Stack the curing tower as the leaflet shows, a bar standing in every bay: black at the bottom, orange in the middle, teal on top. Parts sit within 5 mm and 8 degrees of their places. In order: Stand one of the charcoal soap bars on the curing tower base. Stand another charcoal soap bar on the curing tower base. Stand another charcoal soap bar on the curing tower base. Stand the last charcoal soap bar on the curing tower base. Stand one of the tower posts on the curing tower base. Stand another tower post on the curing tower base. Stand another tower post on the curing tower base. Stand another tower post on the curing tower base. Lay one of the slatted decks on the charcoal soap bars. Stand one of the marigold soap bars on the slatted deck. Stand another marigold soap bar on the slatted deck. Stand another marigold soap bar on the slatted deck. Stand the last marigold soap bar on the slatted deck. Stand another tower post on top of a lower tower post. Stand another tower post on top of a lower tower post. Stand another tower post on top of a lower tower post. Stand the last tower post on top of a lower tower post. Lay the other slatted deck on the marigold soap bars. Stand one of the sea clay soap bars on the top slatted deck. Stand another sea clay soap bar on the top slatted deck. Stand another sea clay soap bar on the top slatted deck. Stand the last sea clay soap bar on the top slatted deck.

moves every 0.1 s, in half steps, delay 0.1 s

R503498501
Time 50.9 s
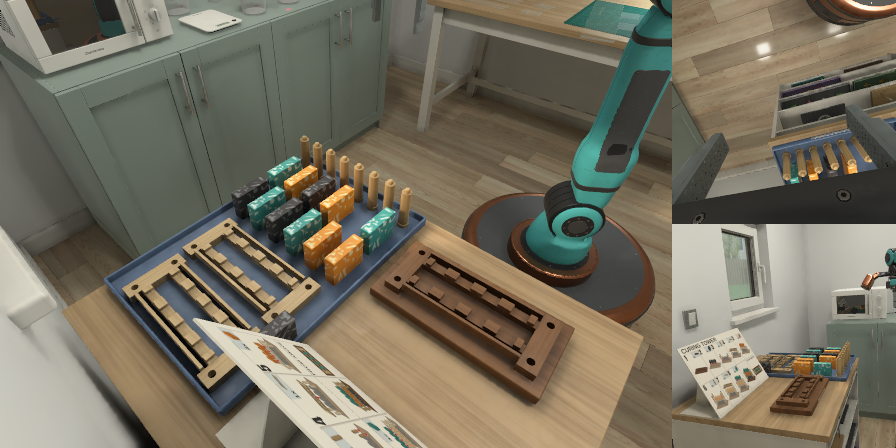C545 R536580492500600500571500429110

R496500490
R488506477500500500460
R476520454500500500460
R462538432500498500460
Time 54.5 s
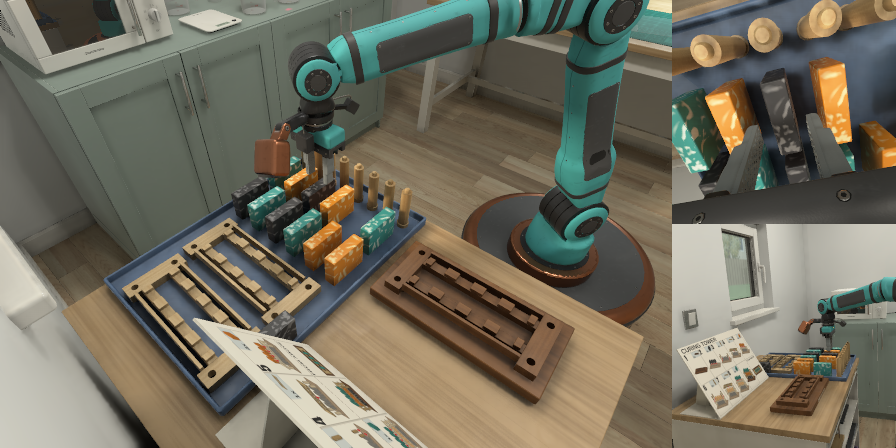C545 R492634420500600500573500432042

R502548499
R503554501
R503548501
R503536501
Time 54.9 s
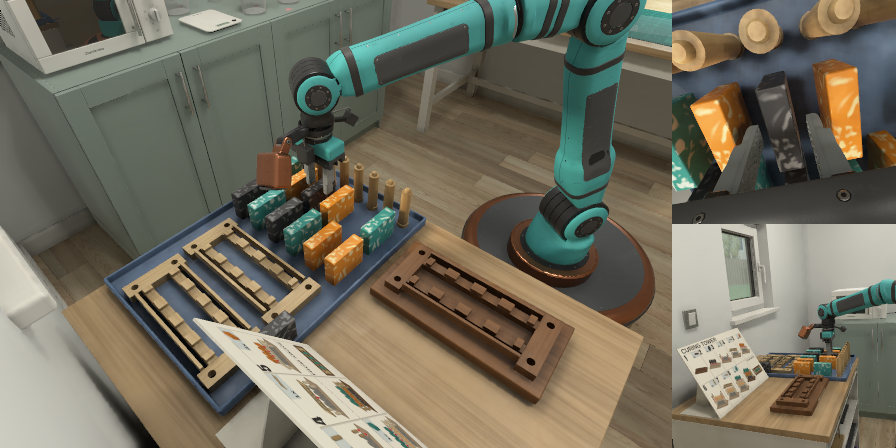C545 R492642420501600500574500433042

hold
hold
R503498501
R503498501499500503460
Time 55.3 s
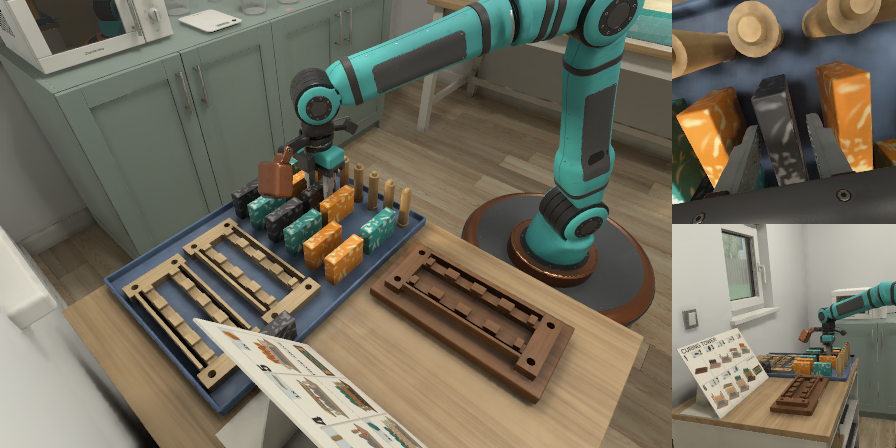C545 R492645420501600500574500433042

R503498501501500502460
R503498501500500500471
R502498499
R502494499
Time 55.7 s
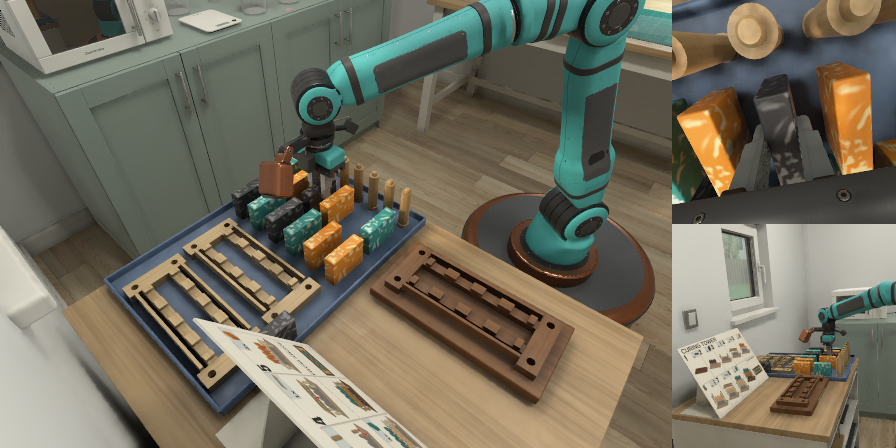C545 R492645420500600500574500433024

R502480499
R503460501
R503428501
R504404500
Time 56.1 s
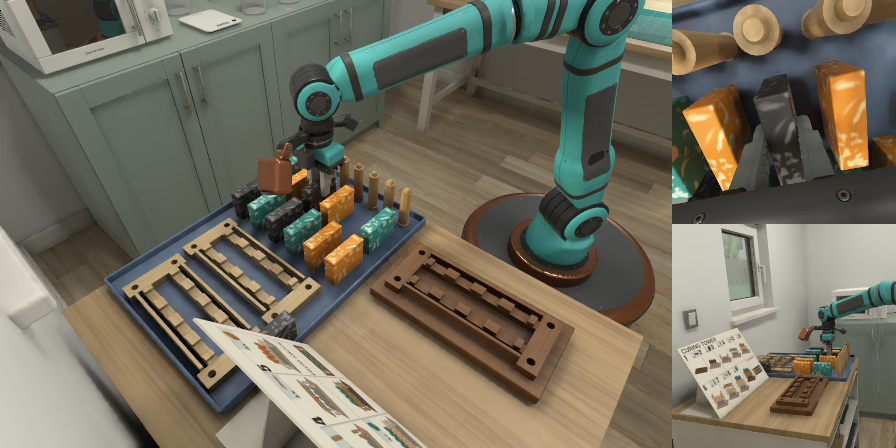C545 R492642420501600500574500433024

R514402489
R526414474
R549438450
R569456430
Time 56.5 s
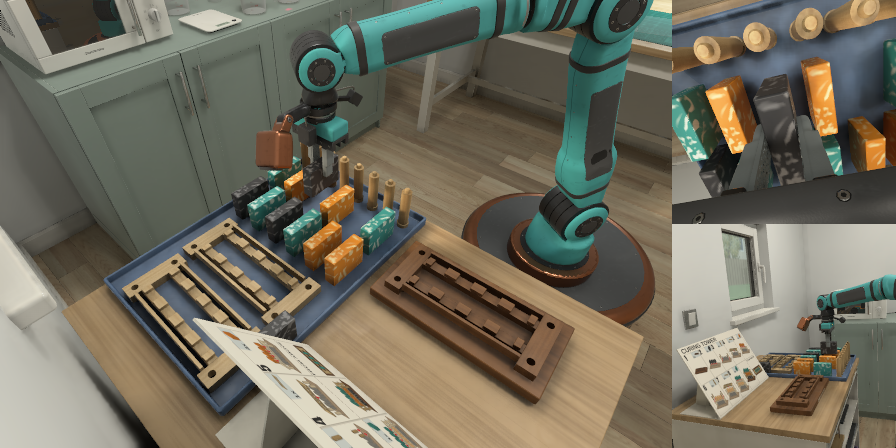C545 R494627418500600500574500433024

R586472415500498500500
R593480408
R594488405
R594492405
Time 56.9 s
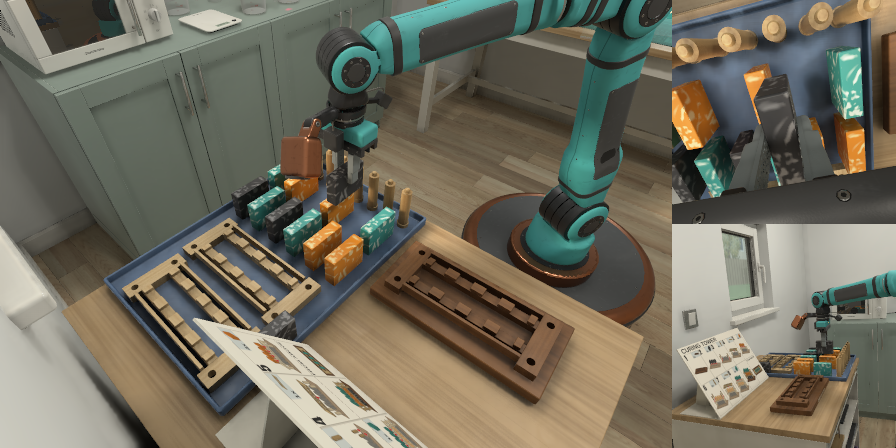C545 R508623404500600500575500433024

R594496405
R595498407
R595500404
R595502404
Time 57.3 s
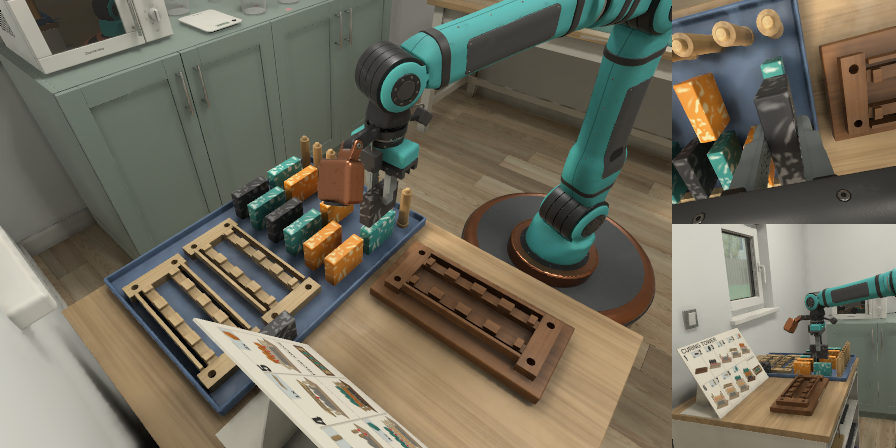C545 R524623387500600501575500433024

R594504405
R594506405498498501500
R594506405
R594506405
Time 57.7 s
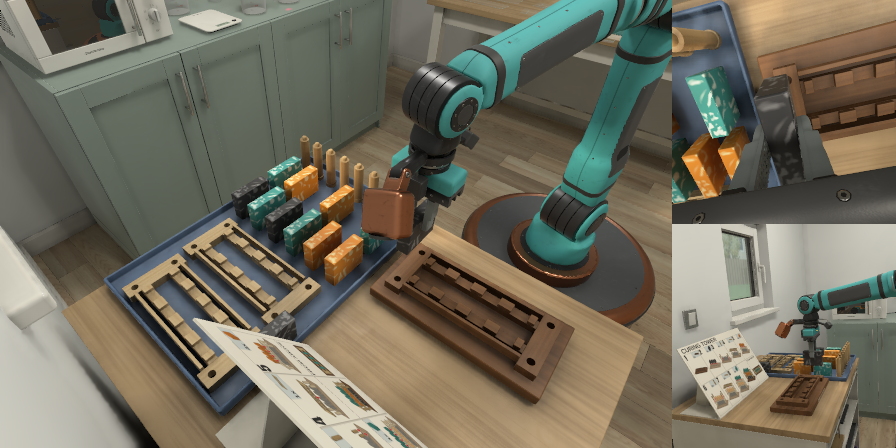C545 R540624371500600500575500434024

R592508406
R592510406
R592512406
R592512406
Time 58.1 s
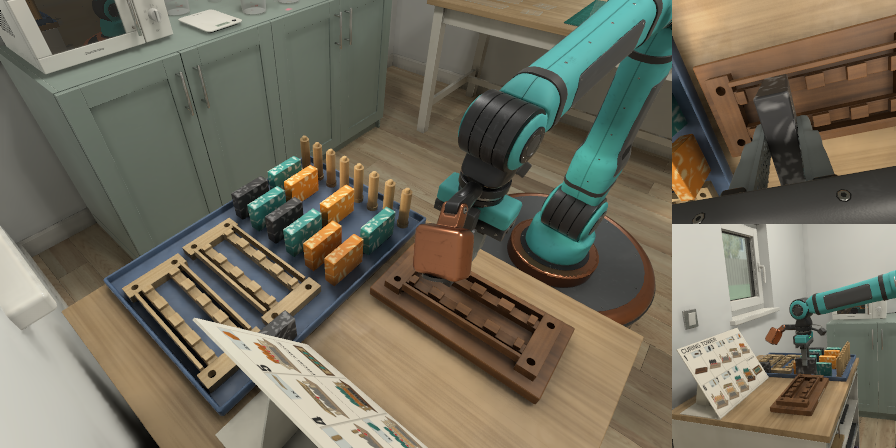C545 R555626355499600500575501434024

R589514408
R585516413
R569516430
R550516452
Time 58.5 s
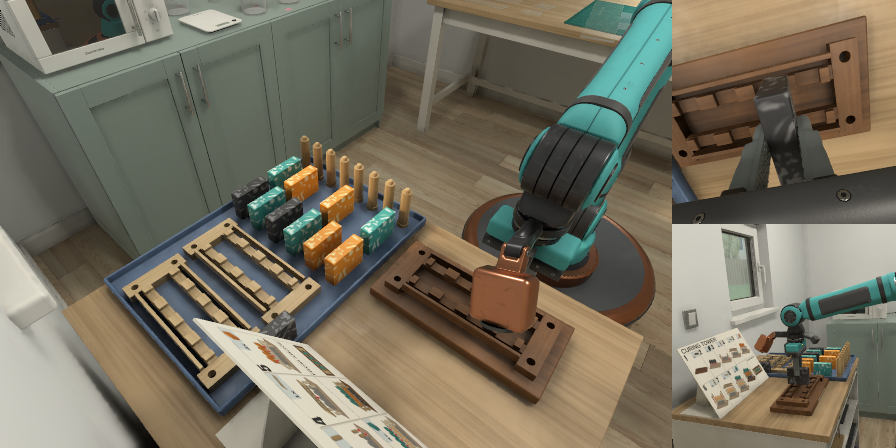C545 R570629339499600500575501434024

R527510476
R512504490
hold
hold
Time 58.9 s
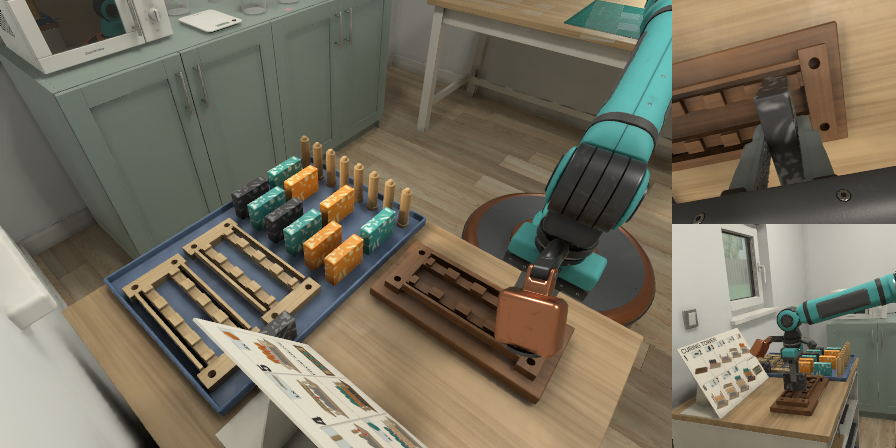C545 R575631335500600500575500434024

hold
hold
hold
R499498503
R498498504
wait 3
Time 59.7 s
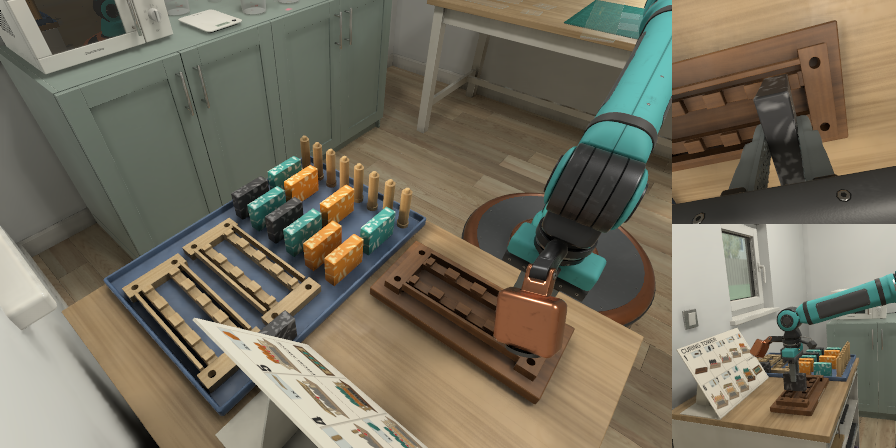C545 R575631335500600500575500434024

R501508502
R499518503
R499524503
R499522503
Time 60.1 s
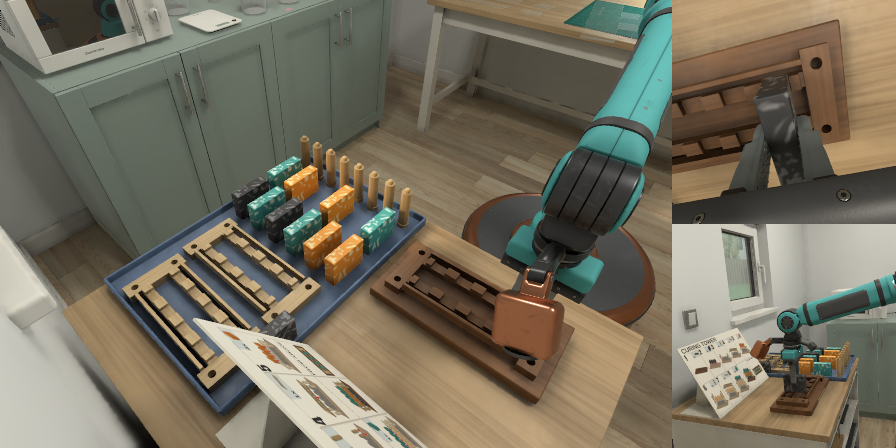C545 R575633335500600500575500434024

R501516502
R501512502
hold
hold
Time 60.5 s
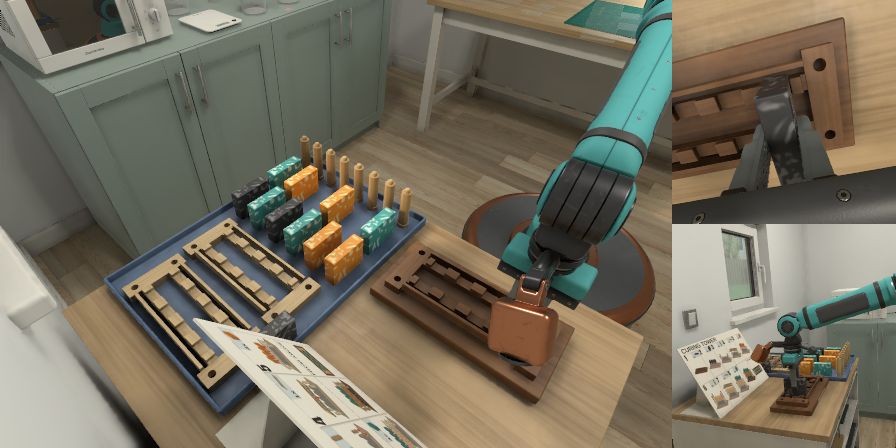C545 R575636335500600500575500434024

hold
R501492502
R501484502
R501474502
R502472503
R501478502
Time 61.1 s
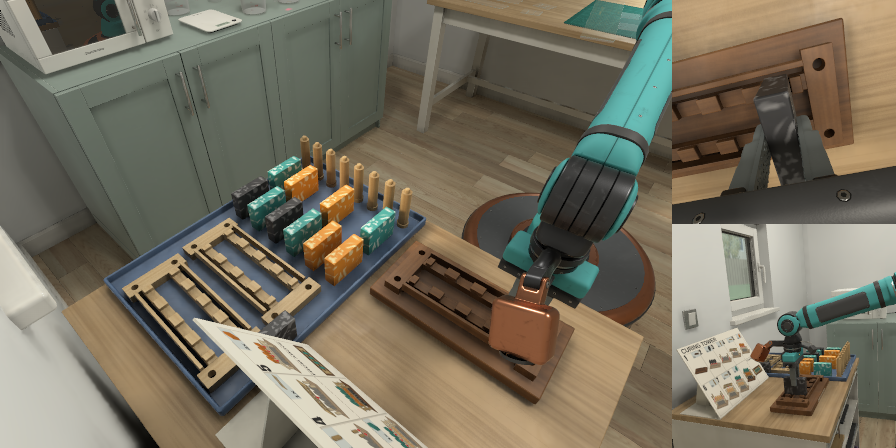C545 R575635335500600500575500434024

hold
hold
hold
hold
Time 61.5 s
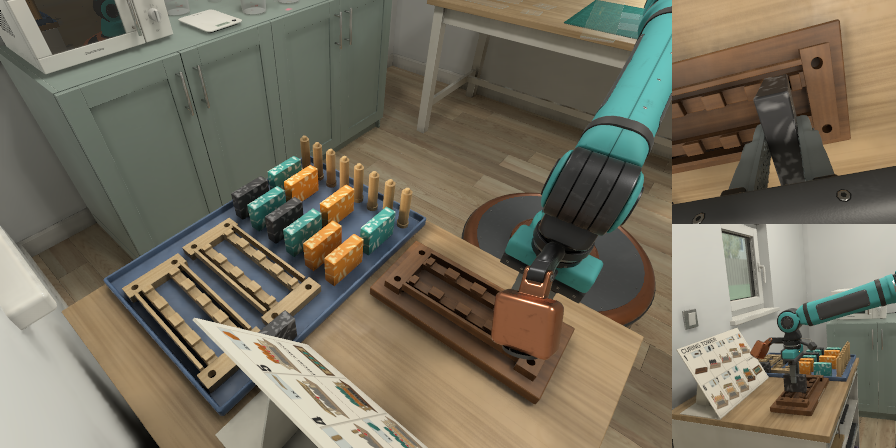C545 R575632335500600500575500434024

R500502504
R500508504
R500514504
R501516502
R501516502
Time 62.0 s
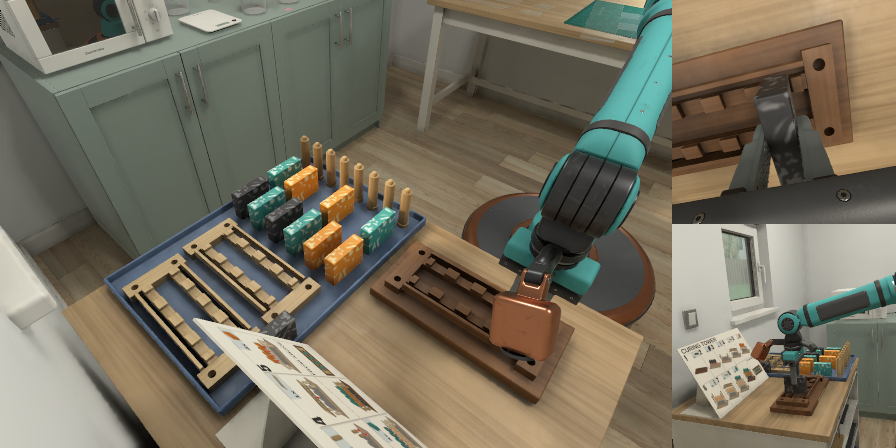C545 R575634335500600500575500434024

R501512502
hold
hold
R501500502500500500514
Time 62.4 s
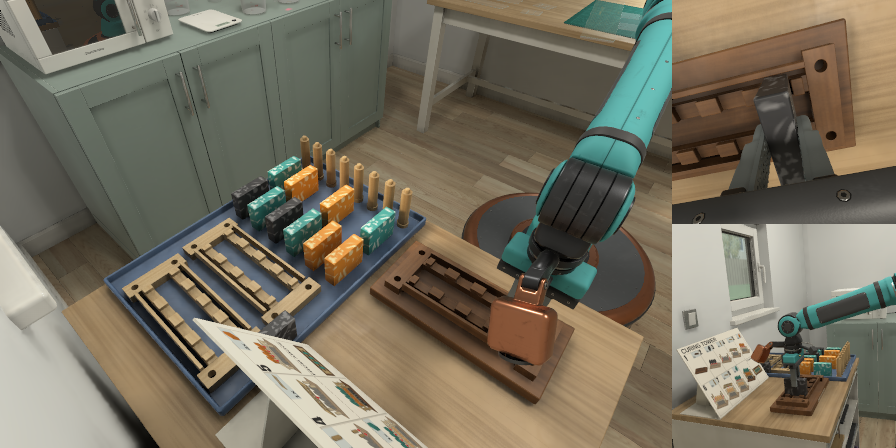C545 R575636335500600500575500434024

hold
hold
hold
R501494502
R501480502
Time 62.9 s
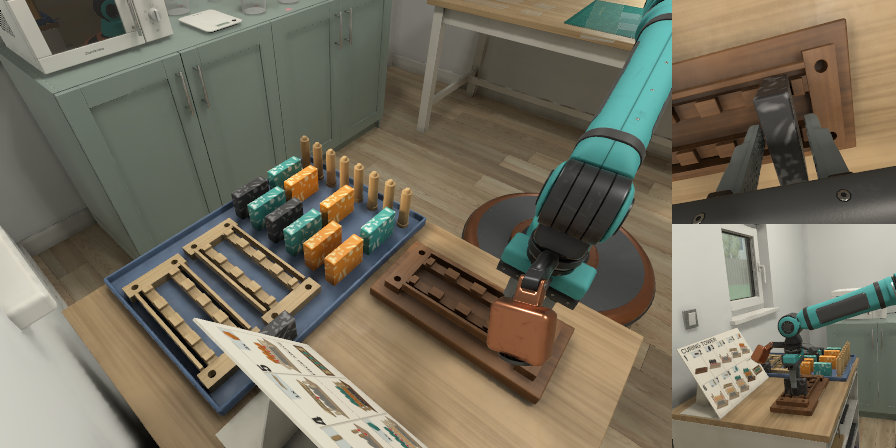C545 R575637335500600500575500434038

R499462503
R493446507
R481438515500500500503
R453448534
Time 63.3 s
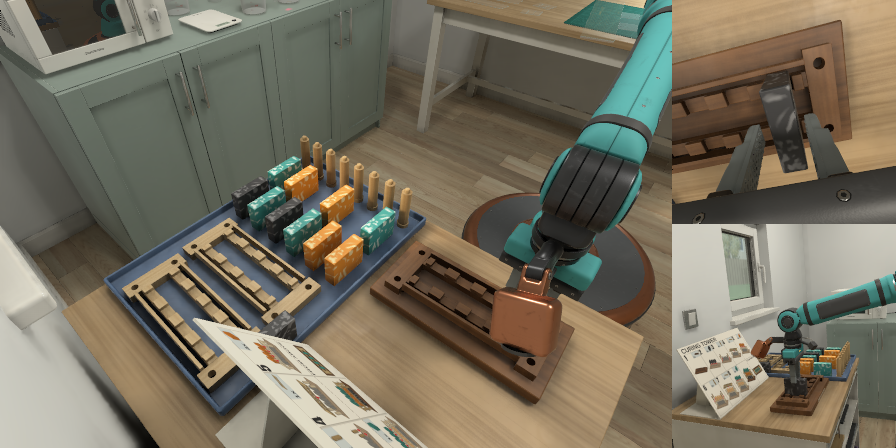C545 R574630336500600500575500434040

R426466552
R402482567
R392492573
R389496575
